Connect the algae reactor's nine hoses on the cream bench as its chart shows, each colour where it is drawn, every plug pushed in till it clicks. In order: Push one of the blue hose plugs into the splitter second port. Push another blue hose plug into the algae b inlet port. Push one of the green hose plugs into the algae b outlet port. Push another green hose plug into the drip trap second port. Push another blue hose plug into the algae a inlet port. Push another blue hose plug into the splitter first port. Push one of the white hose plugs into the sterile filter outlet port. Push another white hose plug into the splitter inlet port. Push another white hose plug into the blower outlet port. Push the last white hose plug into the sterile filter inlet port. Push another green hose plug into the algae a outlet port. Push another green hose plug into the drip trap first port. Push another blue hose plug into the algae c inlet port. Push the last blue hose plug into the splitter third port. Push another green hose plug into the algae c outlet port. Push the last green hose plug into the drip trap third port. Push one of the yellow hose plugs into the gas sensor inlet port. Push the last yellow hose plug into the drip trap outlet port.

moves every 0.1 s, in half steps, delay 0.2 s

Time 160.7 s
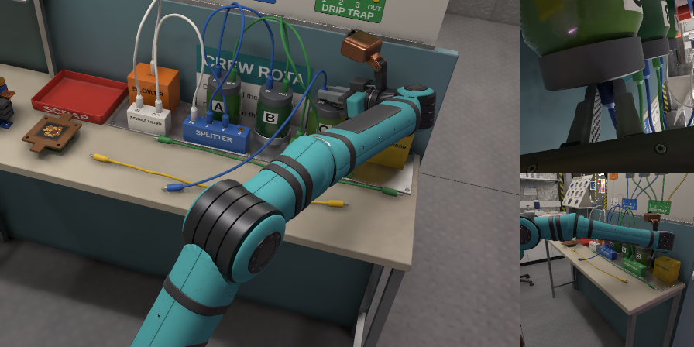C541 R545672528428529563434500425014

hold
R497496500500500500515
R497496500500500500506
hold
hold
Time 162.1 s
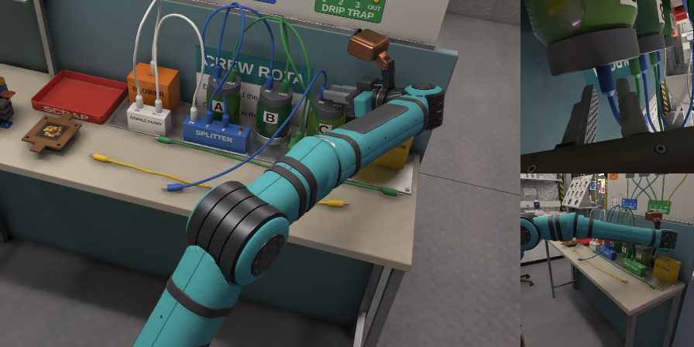C541 R550669523428530563434500425020

R512474399493486490500
R482484391489478484500
R451494388486472480500
R426504393483464475500
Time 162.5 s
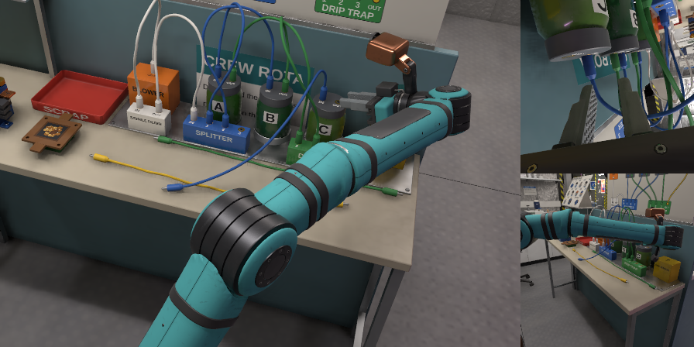C541 R555666509426535558439500421023

R407510401483460473500
R395518412484454470500
R386522421485452469500
R382524431488454469500
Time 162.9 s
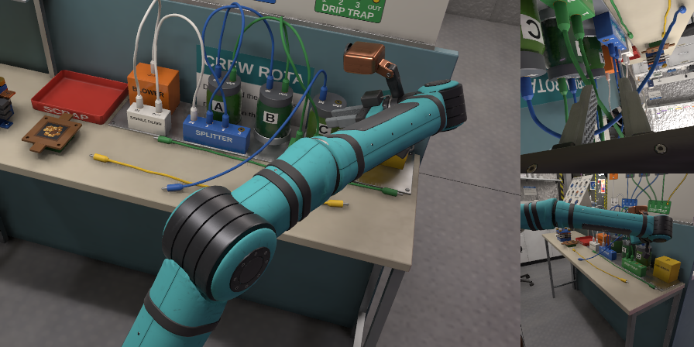C541 R543667491423550538456501410023

R380526443491460470500
R376526455493466473500
R374528466494474475500
R373530479495482479500
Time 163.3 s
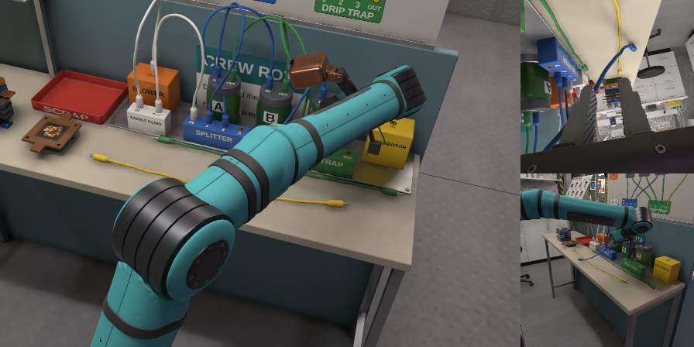C541 R523671479426566515481501402023

R373532489496488481500
R376538496497490482500
R377544502499492484500
R380548506500492486500
